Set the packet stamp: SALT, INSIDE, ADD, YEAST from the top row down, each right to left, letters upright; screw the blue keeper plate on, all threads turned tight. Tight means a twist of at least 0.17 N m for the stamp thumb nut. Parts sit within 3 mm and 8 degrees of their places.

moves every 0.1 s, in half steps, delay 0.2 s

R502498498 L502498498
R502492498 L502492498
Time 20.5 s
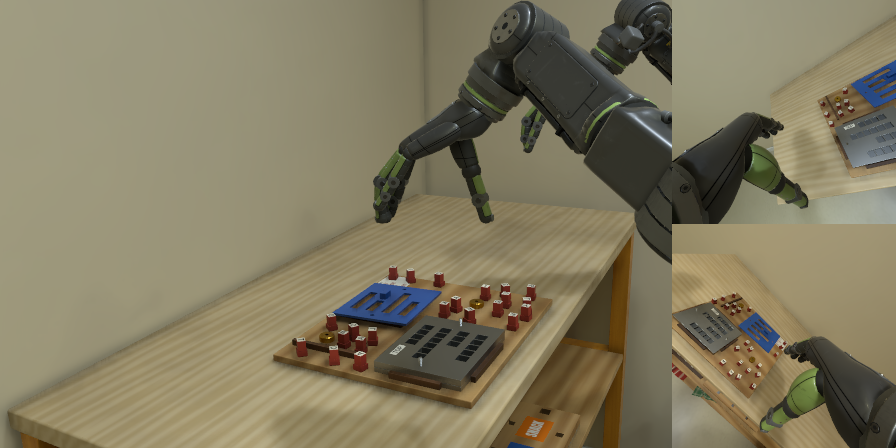C516 R593552537500600500406500533096t515488623i521606624m504606625r487607622l472604602e672548554 L530554456500600500594500467096t515512623i521394624m504394625r487393622l472396602e572536379

R501478496e500482500 L501480496e500482502
R501462496e500466500 L501464496e500466500
R501450496e498456500 L501450496e500456502
R501448496e496454499 L502448498e501454504
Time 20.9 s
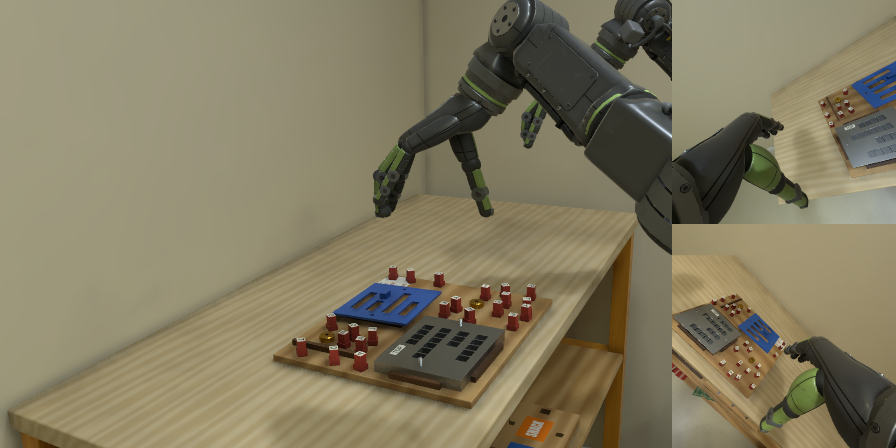C516 R593548538500600500406500533096t515488623i521606624m504606625r487607622l472604602e672546554 L530551457500600500594500467096t515512623i521394624m504394625r487393622l472396602e572534379

R502450498e498456500 L502450498e501454504
R502454498e500456500 L502454498e500456502
R502456498e500456500 L504456497e500458502
R502464498e502462502 L504464497e498464498
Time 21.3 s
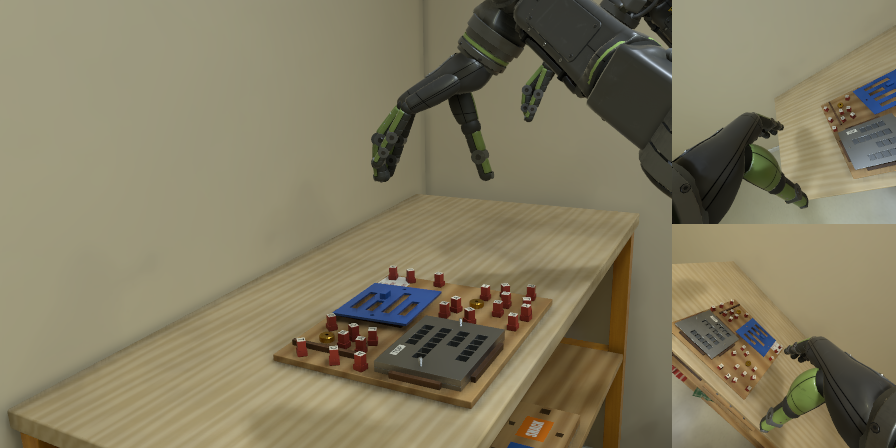C516 R593538537500600500406500533096t515488623i521606624m504606625r487607622l472604602e672536554 L530540456500600500594500467096t515512623i521394624m504394625r487393622l472396602e572524379

R504478497e504476501 L501480496e497476496
hold
R501498496
hold
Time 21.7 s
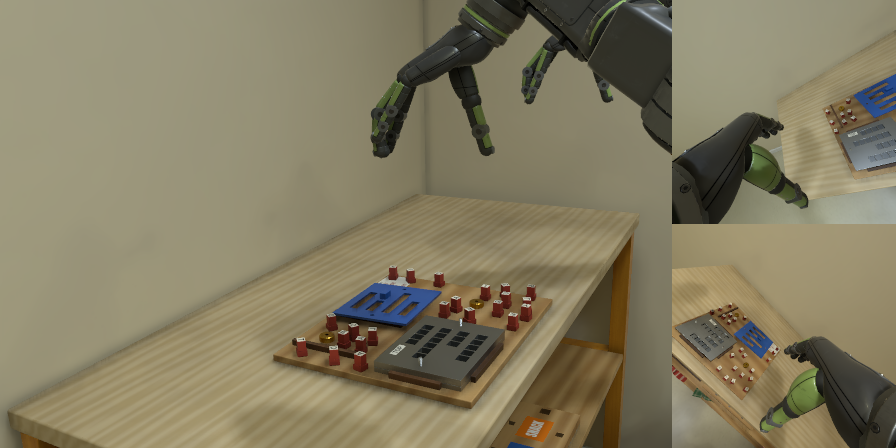C516 R593532538500600500406500533096t515488623i521606624m504606625r487607622l472604602e673528554 L530534456500600500594500467096t515512623i521394624m504394625r487393622l472396602e572516379

hold
hold
B503499499
B511498497
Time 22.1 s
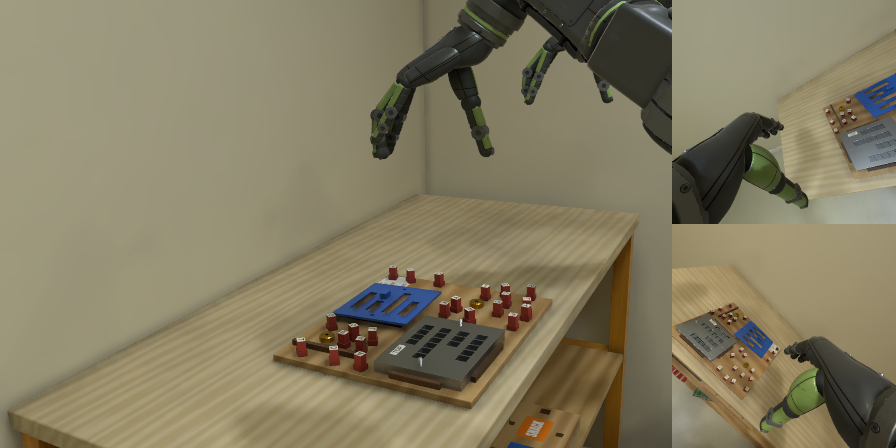C516 R593532537500600500406500533096t515488623i521606624m504606625r487607622l472604602e672528554 L530534456500600500594500467096t515512623i521394624m504394625r487393622l472396602e572516379

B522496494
B533494492
B541492490
B546491488
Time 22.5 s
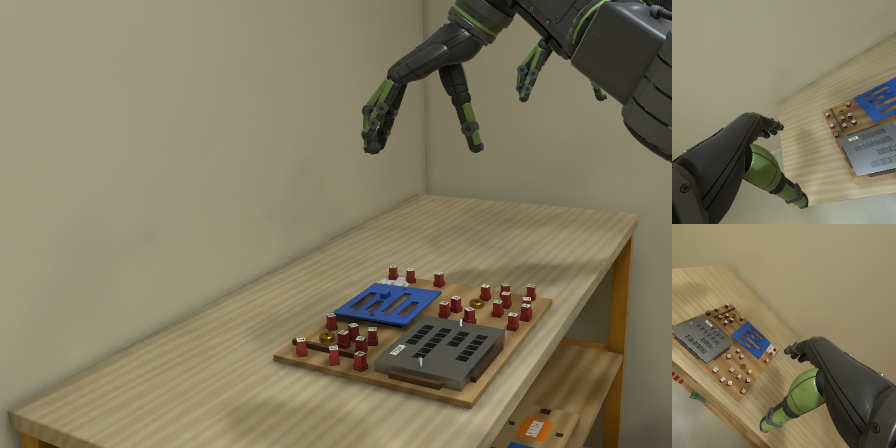C516 R590531541500600500406499534096t515488623i521606624m504606625r487607622l472604602e669528556 L526533461499600500594501466096t515512623i521394624m504394625r487393622l472396602e568516382

B550490487
B550490487
B547491487
B542492488
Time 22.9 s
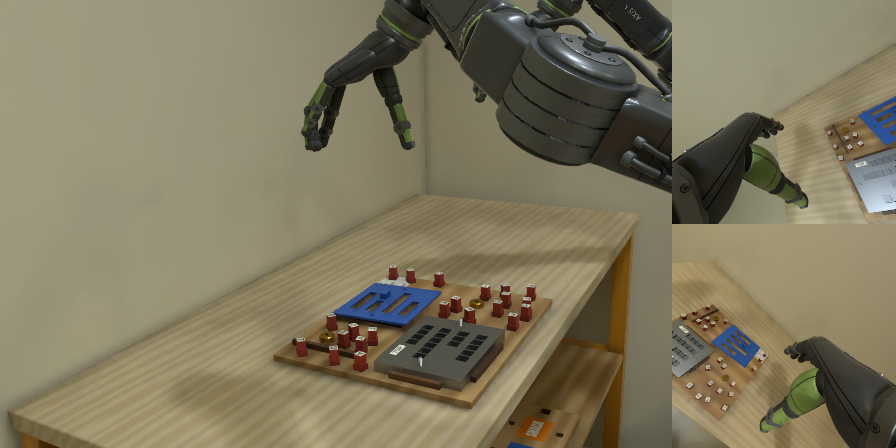C516 R574532556500600500407500538096t515488623i521606624m504606625r487607622l472604602e656528566 L507535478500600500593500462096t515512623i521394624m504394625r487393622l472396602e549516397

B534493491
B526495494
B516497496
hold
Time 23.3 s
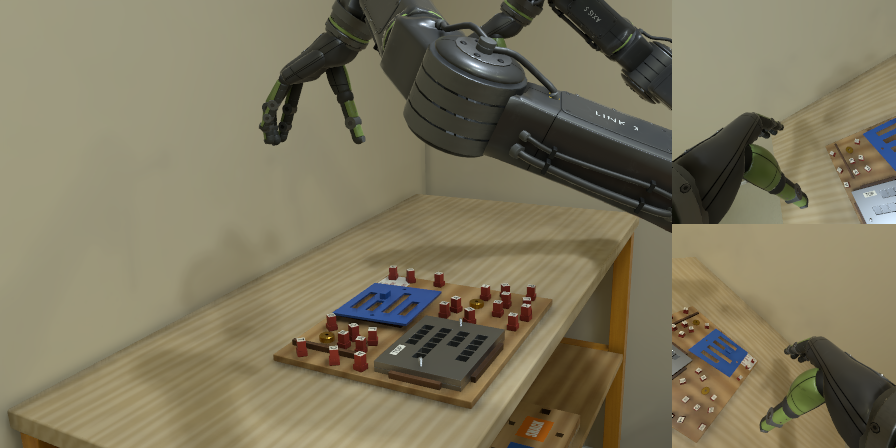C516 R564532568500600500409500541096t515488623i521606624m504606625r487607622l472604602e646528577 L494535492500600500591500459096t515512623i521394624m504394625r487393622l472396602e531515410

hold
B500500500
Rm500497500
Ri498500500m500480498r500487501l500497502
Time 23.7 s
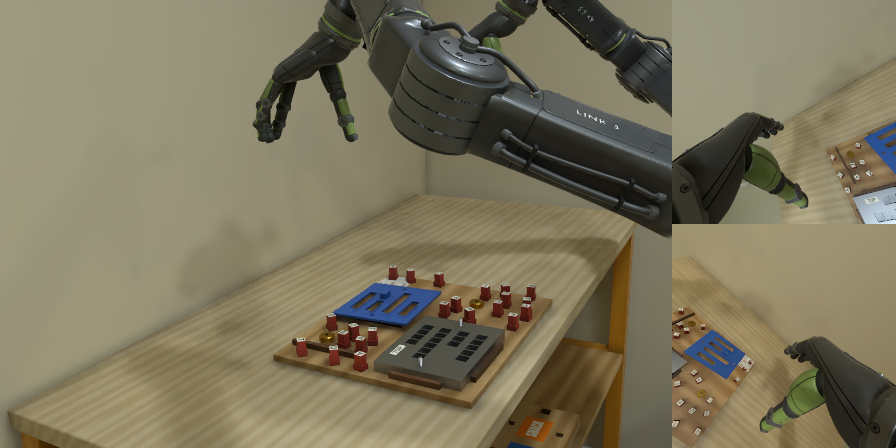C516 R563531569500600500409500541096t515488623i521606624m504606625r487607622l472604602e643528579 L493534494500600500591500459096t515512623i521394624m504394625r487393622l472396602e528515413

Ri496500500m501453483r500460494l502476507
Ri495500500m502443459r502439468l506444494
Ri496500500m502459454r503448451l507438465
Rm501483466r502474452l505460454
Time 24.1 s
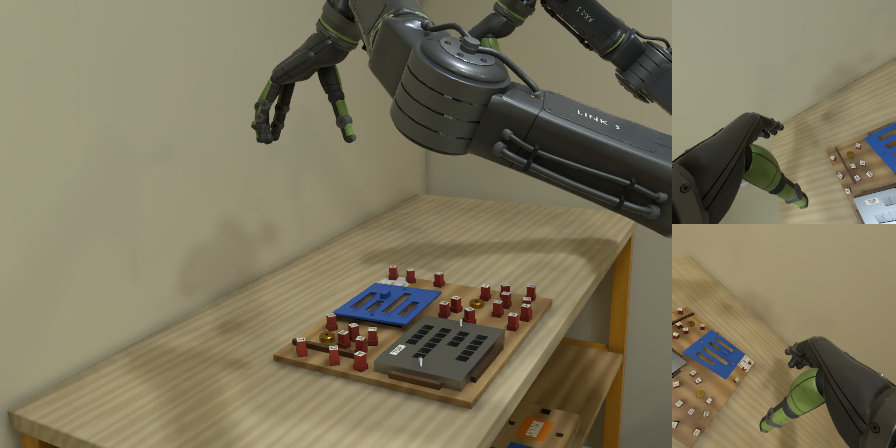C516 R562532570500600500409500541086t515488623i518605624m505572617r487580620l473590608e643528579 L492535495500600500591500459096t515512623i521394624m504394625r487393622l472396602e528516414

Rm501497485r501494472l502489463
Rl500500487
Rr500500498l501500497
R499500496r500500499l501500498
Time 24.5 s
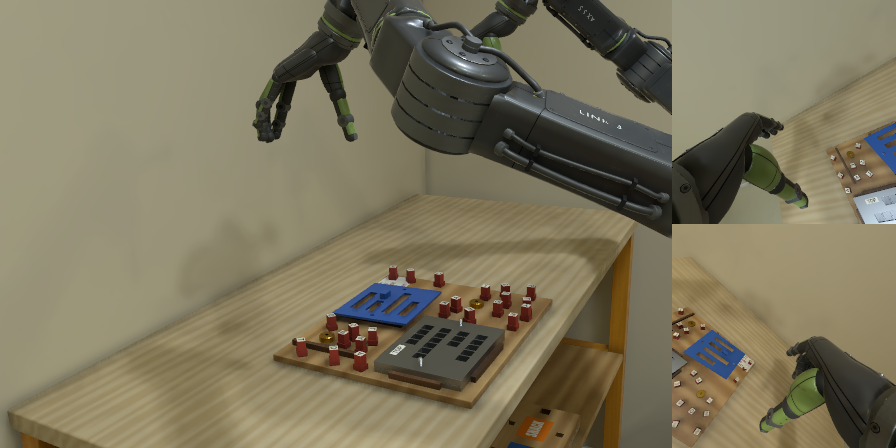C516 R563532569500600500409500541072t515488623i515605624m506544575r490540568l479538563e643528579 L492534494500600500591500459096t515512623i521394624m504394625r487393622l472396602e528516413

R500502490496500501500l500501497
R499504482492498501500
R496508476486498502500
R495514468480498501500e506502501
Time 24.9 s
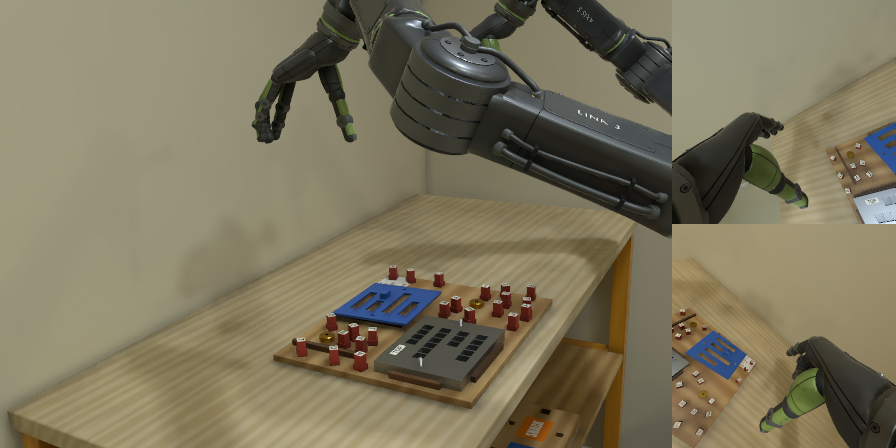C516 R562533569500600498409501541072t515488623i515605624m506544575r490540566l479539560e643528579 L492534495500600500591500459096t515512623i521394624m504394625r487393622l472396602e528516413

R495518458474496500500e510500500
R495520450470498501500e508504501
R496520442464500500500e506506501
R497520436455500498500e511508502
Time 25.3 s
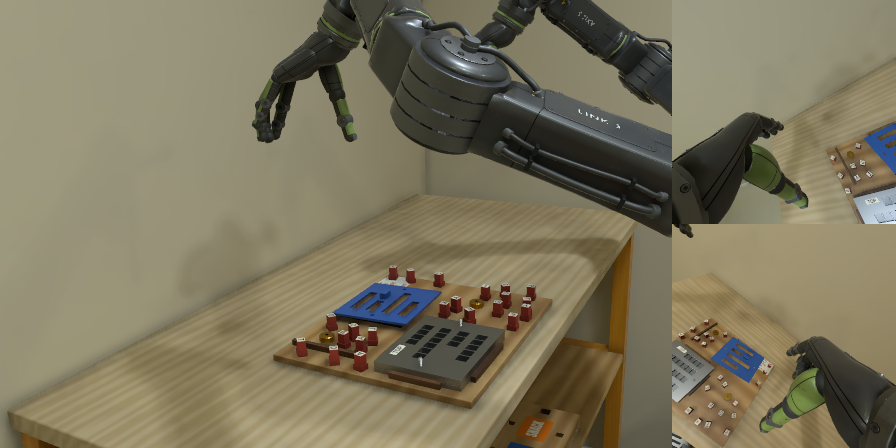C516 R560536561499598481408506538072t515488623i515605624m506544575r490540566l478539560e644528579 L492534495500600500591500459096t515512623i521394624m504394625r487393622l472396602e528515413

R498516429447502497500e513510502
R501512425440504496500e514512502
R503504422436508493500e514512502
R503496422429512486500e514510502
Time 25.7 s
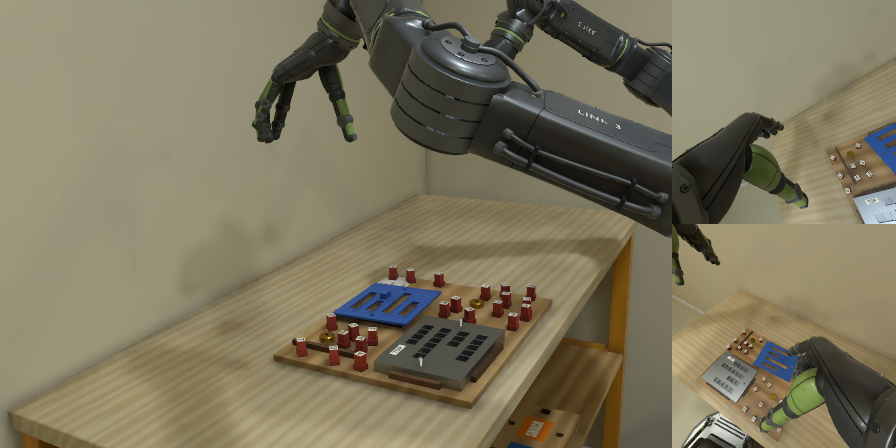C516 R559540545500585448408521534072t515488623i515605624m506544575r490540566l478539560e646530580 L492534494500600500591500459096t515512623i521394624m504394625r487393622l472396602e528516413

R504486428422516481500e516512501
R501476437417520478500e518514501
R495464448412526473500e518516501
R486448464405532470500e520516501
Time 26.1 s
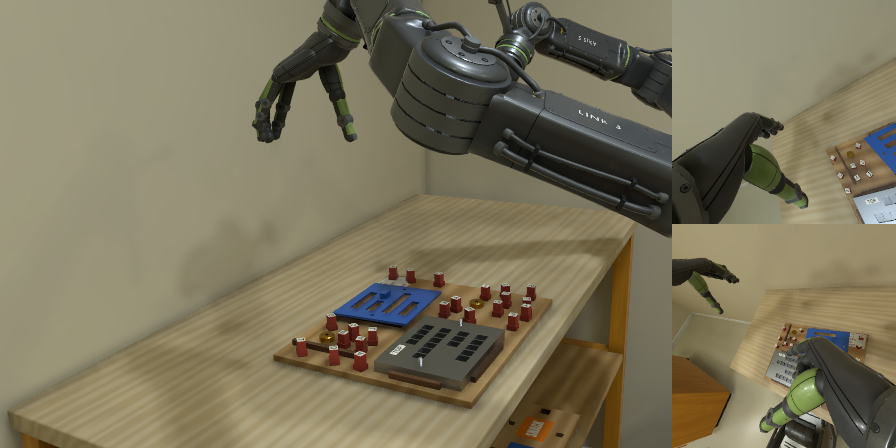C516 R560536526499537407417551521072t515488623i515605624m506544575r490540566l478539560e651534580 L492534494500600500591500459096t515512623i521394624m504394625r487393622l472396602e528516413

R475430484399538465500e518510499
R463416508392542460500e518506499
R455418536387544457500e514504498
R452434561382544449500e516502497
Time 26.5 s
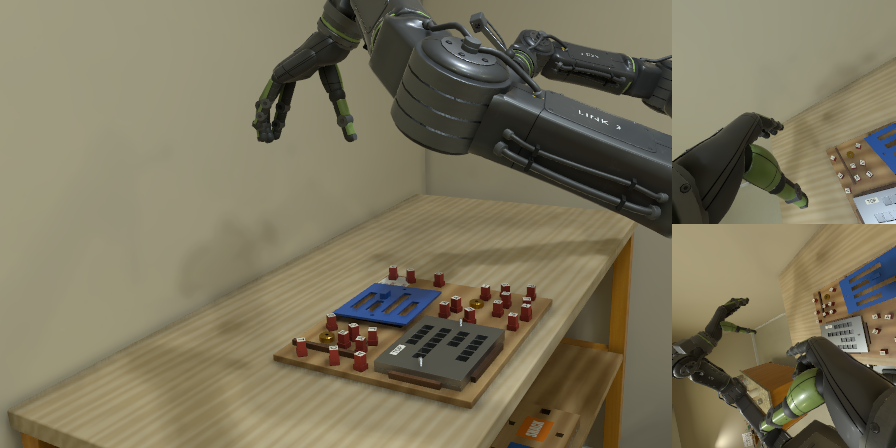C516 R554522522477475406434575496072t515488623i515605624m506544575r490540566l478539560e655536580 L492534495500600500591500459096t515512623i521394624m504394625r487393622l472396602e528516414

R455462581381542445500e518504497
R459490592379540444500e520510499
R464522600379538444500e514508498
R474552598379536444500
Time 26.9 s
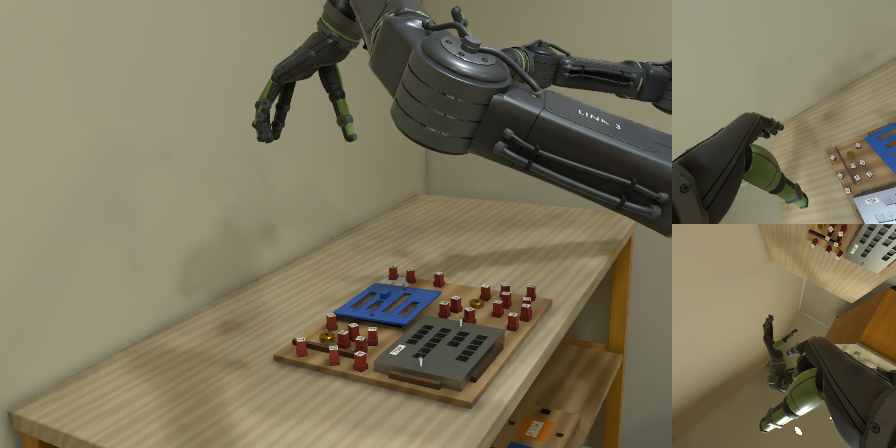C516 R542509539434432469454570445072t515488623i515605624m506544575r490540566l478539560e659536579 L492534494500600500591500459096t515512623i521394624m504394625r487393622l472396602e528516413

R487578588381536444500
R500600571385536445500
R513614555389538444500
R527622536395538445500e516504497
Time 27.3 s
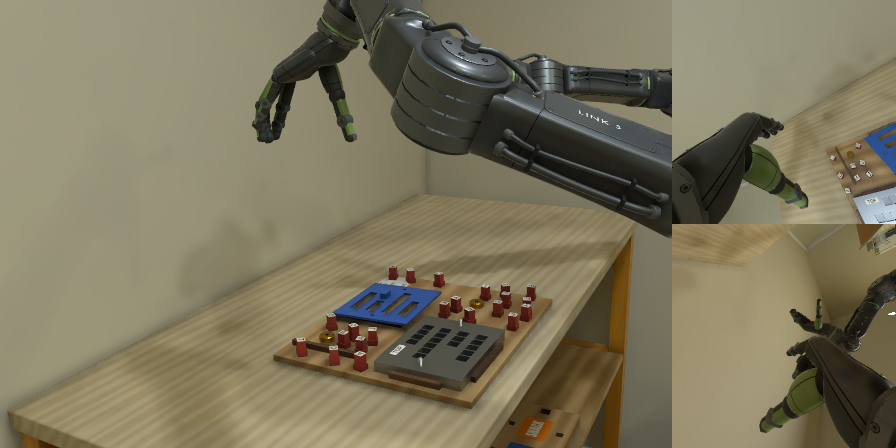C516 R536524563413473541454519414072t515488623i515605624m506544575r490540566l478539560e662539579 L492534495500600500591500459096t515512623i521394624m504394625r487393622l472396602e528516414

R539622516402536448500e513500496
R548616498410536451500
R556610484418536451500
R560596473429534451500
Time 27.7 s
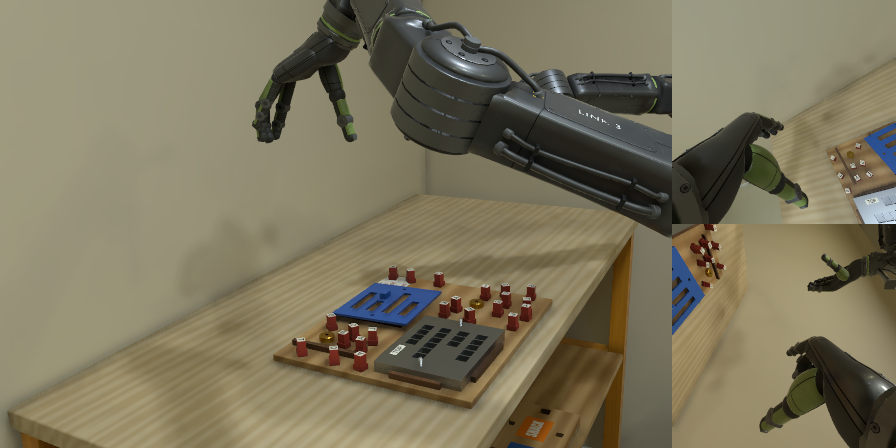C516 R543554571431547555430478432072t515488623i515605624m506544575r490540566l478539560e665540578 L492534494500600500591500459096t515512623i521394624m504394625r487393622l472396602e528516413

R561582465437532454500
R559568463444530459500
R556556462453526461500
R550542463462520466500
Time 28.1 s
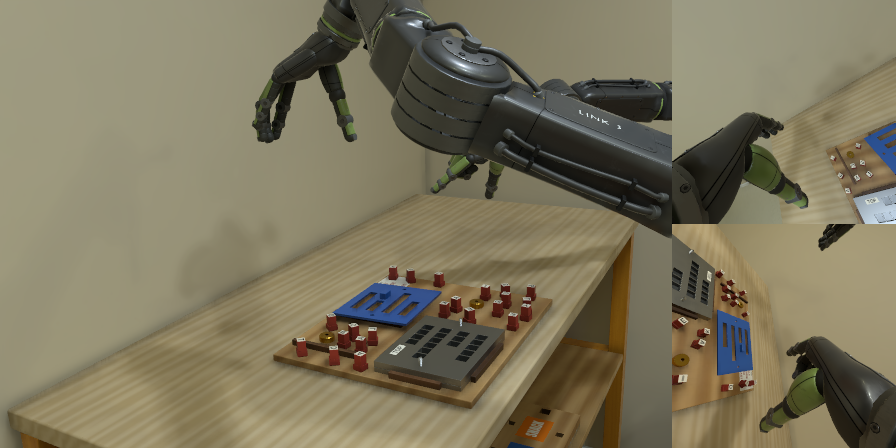C516 R560579563472592527407480469072t515488623i515605624m506544575r490540566l478539560e668543578 L492534494500600500591500459096t515512623i521394624m504394625r487393622l472396602e528516414

R545532466469518471500
R536522473476514478500
R527514479483510483500
R516506485490506490500
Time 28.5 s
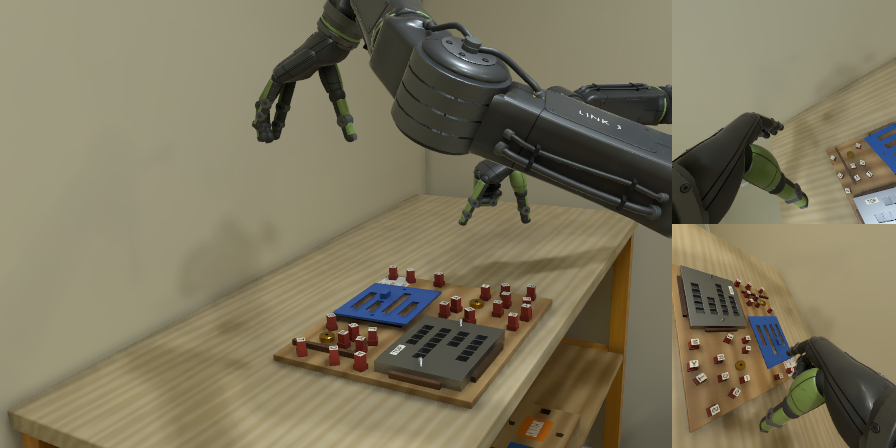C516 R569587556493600506401494484072t515488623i515605624m506544575r490540566l478539560e669544577 L492534494500600500591500459096t515512623i521394624m504394625r487393622l472396602e528516414

R507500493
R503498495500500498500
R502498498
hold
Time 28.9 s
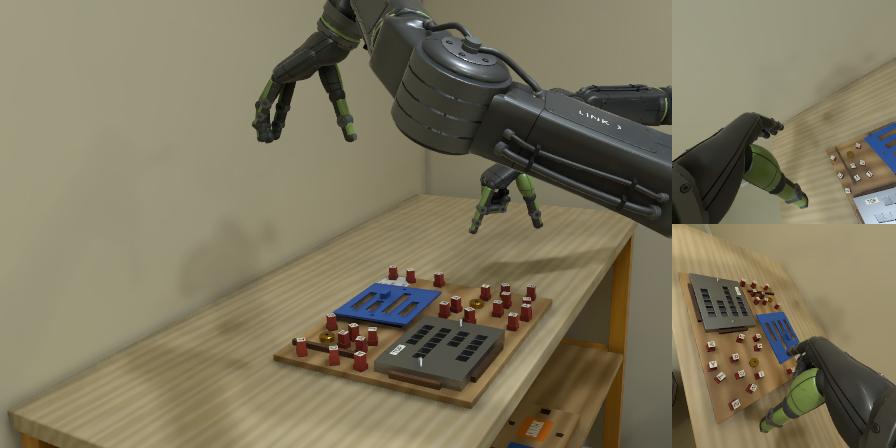C516 R573589554500600500401500488072t515488623i515605624m506544575r490540566l478539560e669545577 L492534494500600500591500459096t515512623i521394624m504394625r487393622l472396602e528516414

hold
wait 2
R501496494
hold
hold
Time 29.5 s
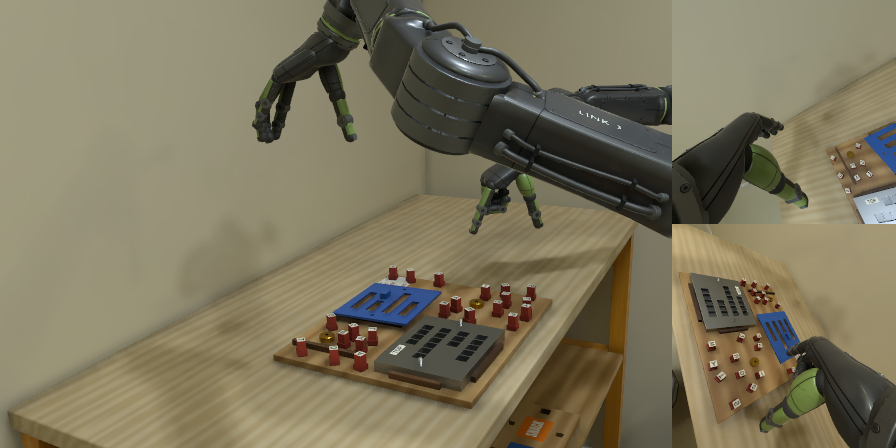C516 R573589554500600500401500488072t515488623i515605624m506544575r490540566l478539560e669544577 L492534495500600500591500459096t515512623i521394624m504394625r487393622l472396602e528516414

Rt500501501i500498501
R504500497t500512501i500483501 L501498494
R504506499i500484501 L503498491
R504510497t500514501i500487500 L505498481
R502514498i500489500 L509498468
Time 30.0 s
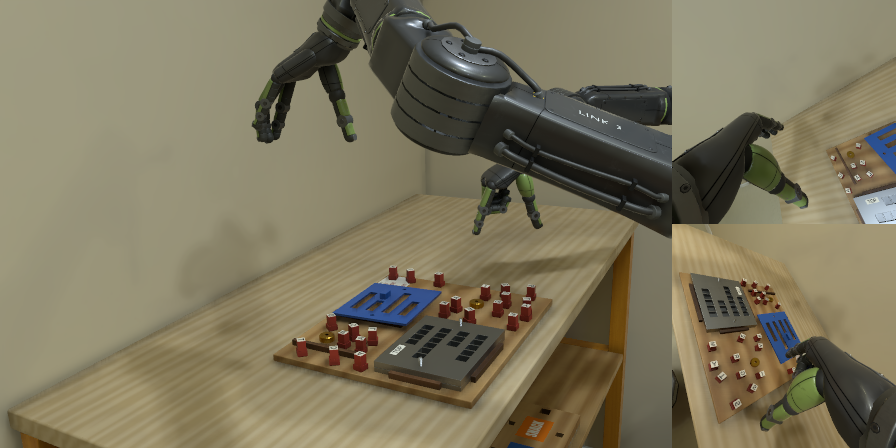C516 R573589553500600500401500488062t515492624i515595626m506544575r490540566l478539560e669544577 L492534494500600500591500459096t515512623i521394624m504394625r487393622l472396602e528516413

R501518496t500505498i500487500 L512498449
R501522496t500509499i500487500 L515498433
R501526496t500511500i500488500 L520496415
R502528498t500512500i500489500 L523496401
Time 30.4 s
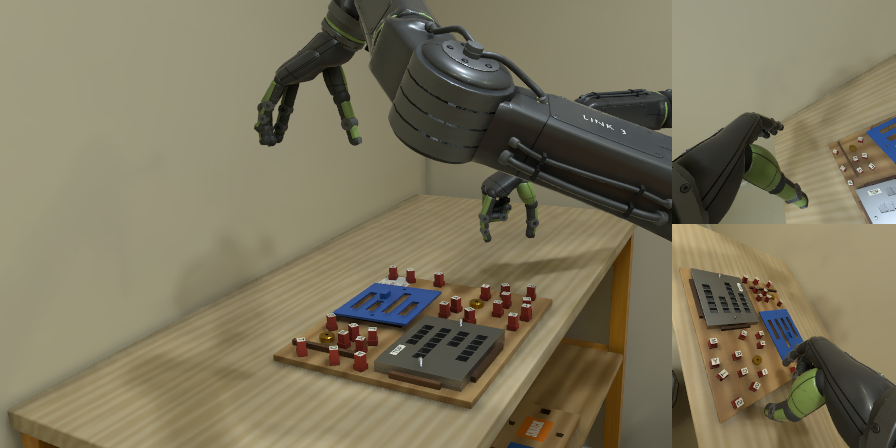C516 R573593553500600500401500488042t515505624i515579625m506544575r490540566l478539560e669545577 L494534486500600500591500459096t515512623i521394624m504394625r487393622l472396602e527516407

R502530498t500511500i500494500 L526498390
R502532498t500510500i500495500 L527498384
R502530498t500510500i500497500 L525498388
R500528498t500501500i500496499 L525498396
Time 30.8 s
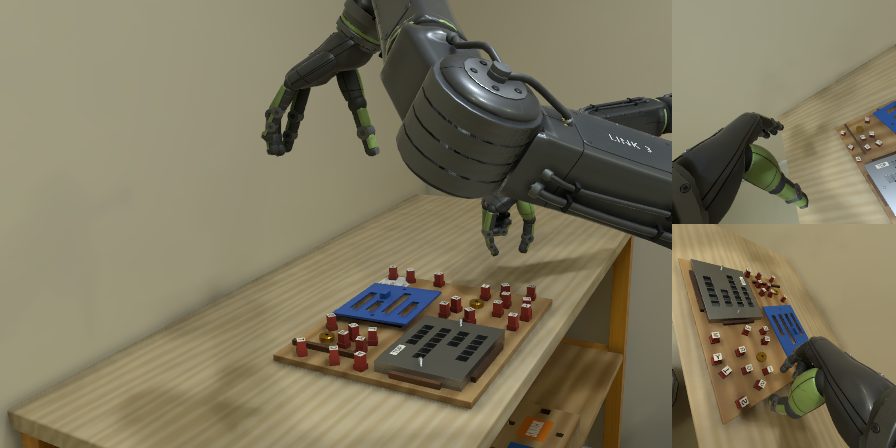C516 R573600553500600500401500488023t515518624i516568625m506544575r490540566l478539560e669546577 L499534464499600500591501459096t515512623i521394624m504394625r487393622l472396602e527519387

R500526498t501514497i502483495m500500498r500500498l501500498 L521498411
R502522500t500504500i499500500m499500500r500500501l501500500 L516498426
R502518500t501511498i501493498m500500499r500500499l501500499 L513498445
R500514500t499498501i498509502m500500501r500500501l500500501 L510498464
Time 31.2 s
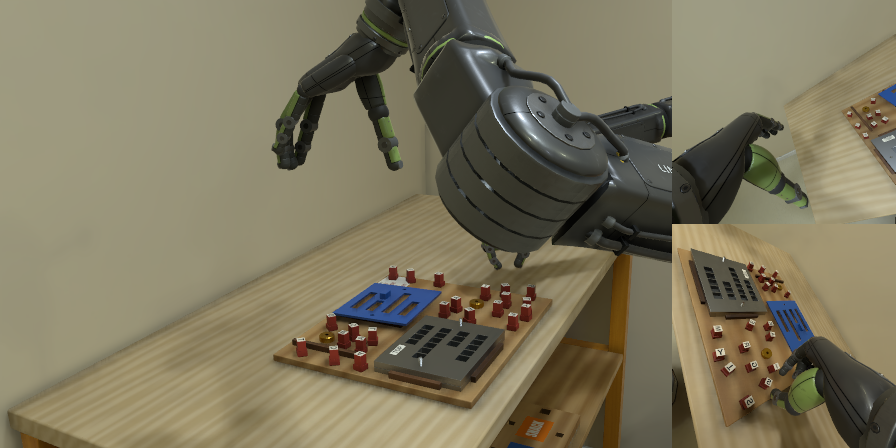C516 R573607553500600500401500488007t516528623i516558623m506544574r490540565l479539559e668546578 L503534443499600500591501459096t515512623i521394624m504394625r487393622l472396602e532524367

R502510500 L505498481
R502504500 L505498491
hold
R502498498i500501501 L502496498
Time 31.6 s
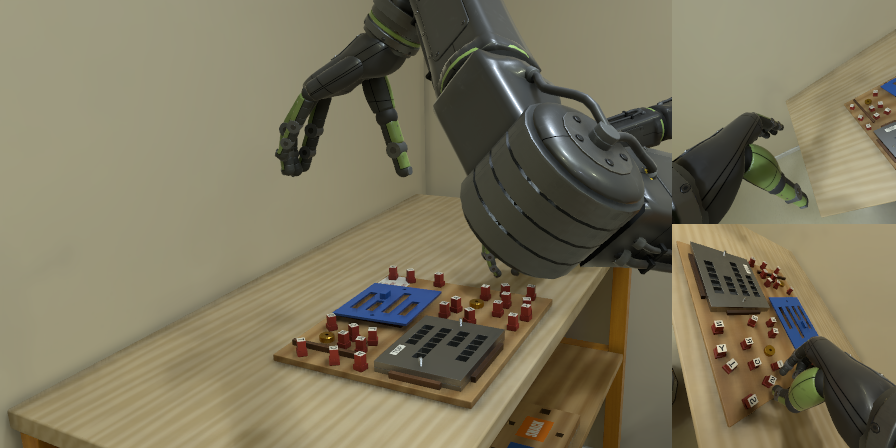C516 R573610553500600500401500488009t515530624i515564625m506544574r490540566l479539559e668546578 L504534436500600500591500459096t515512623i521394624m504394625r487393622l472396602e535526361

R502498498
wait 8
R502498500 L504498497
L506496497
hold
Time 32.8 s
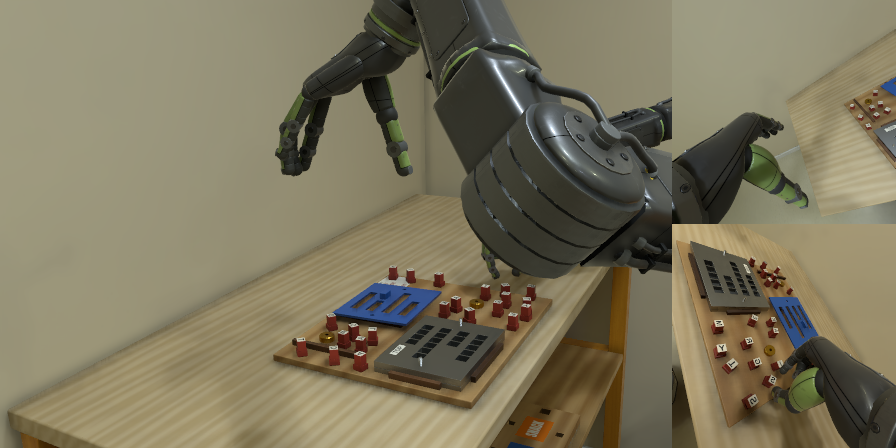C516 R573610553500600500401500488011t515529624i515566626m506544574r490540566l479539560e668546578 L504534436500600500591500459096t515512623i521394624m504394625r487393622l472396602e535526360

hold
hold
R499510494500500502500i500499500
R496524490
R499528492
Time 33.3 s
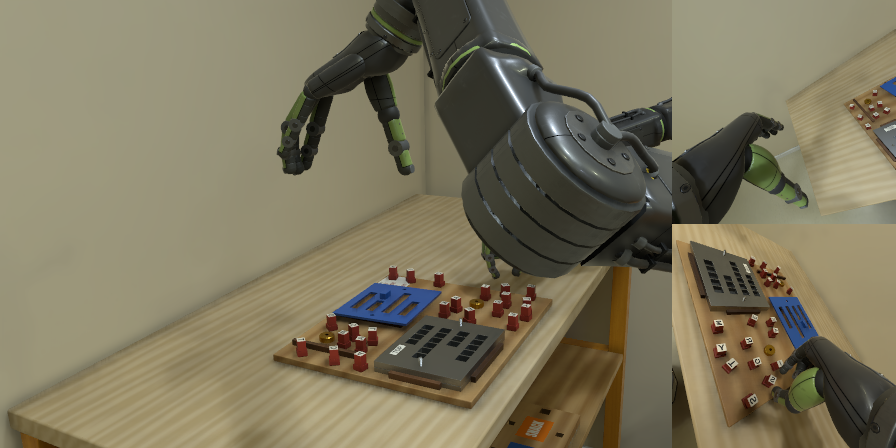C516 R573610553500600500401500488011t515529624i515566626m506544574r490540566l479539560e667546578 L505534436500600500591500459096t515512623i521394624m504394625r487393622l472396602e535526360

R501526496t500504501i500494500
R502514498
R502502498t500504500i500493500
Rt500506500i501495500
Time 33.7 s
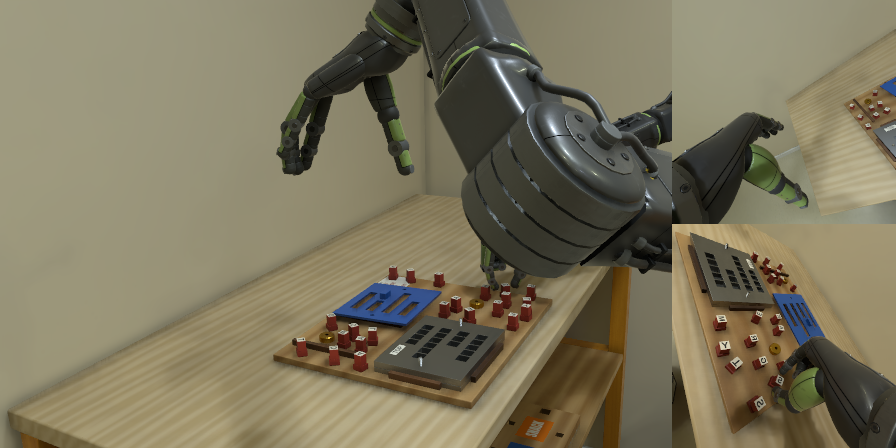C516 R572617552500600500401500488008t515530625i515563626m506544574r490540566l479539560e665546579 L505534436500600500591500459096t515512623i521394624m504394625r487393622l472396602e535526360

Rt501505499i501495499
Rt501509498i502491497m500500498r500501498l500500498
Rt501511496i502488495m500500497r500500497l501500497
R502490500t501510496i502490496 L502500498
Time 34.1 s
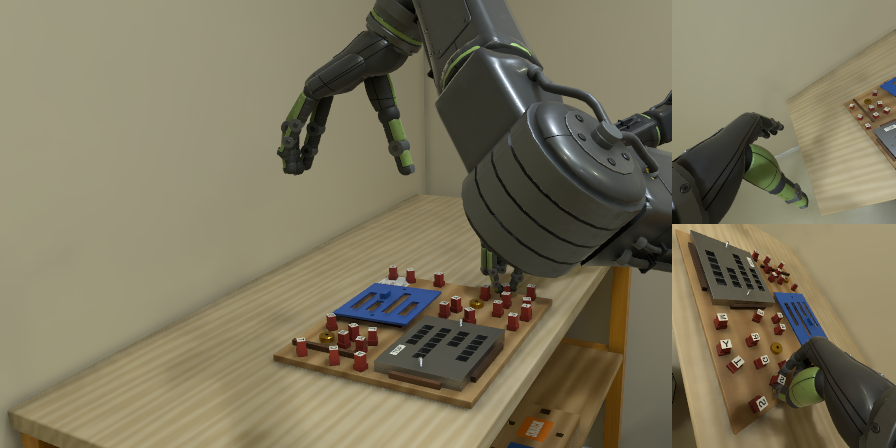C516 R572617552499600500401500488002t515534625i516558626m506544574r490540566l479539560e665546579 L505534436500600500591500459096t515512623i521394624m504394625r487393622l472396602e535526360

R502480498t501512496i502488496m500500497r500500497l501501497
R497460494498500502500t501513496m500500497r500500497
R490446490496504503500m500500497l501500498
R473452470493516505500i501487496m500500497r500500497l500500498
